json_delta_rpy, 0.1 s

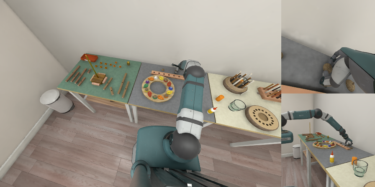R 805 -151 1, 8 16 -98, 90 -44 0, 16, tips 17 24 107, 18 67 108, 6 44 68. Base. Camera 9 178 773, 53 4 -85, 7 -100 0

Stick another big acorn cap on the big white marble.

{"arm": {"position": {"x": -5.5, "y": 9.6, "z": 8.8}, "rotation": {"roll": 0.0, "pitch": 0.0, "yaw": 0.8}, "grip": 0.13}}
